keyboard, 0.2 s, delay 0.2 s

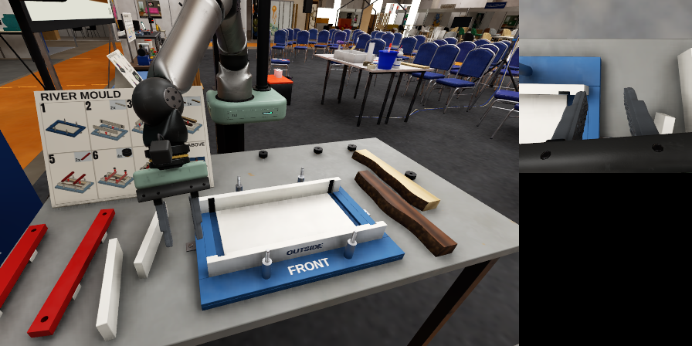R -122 318 300, 17 89 -42, -93 0 -37, 39. Base. Camera 437, 1 53 85, 100 -3 0

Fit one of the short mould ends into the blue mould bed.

B 0 -47 -0.1
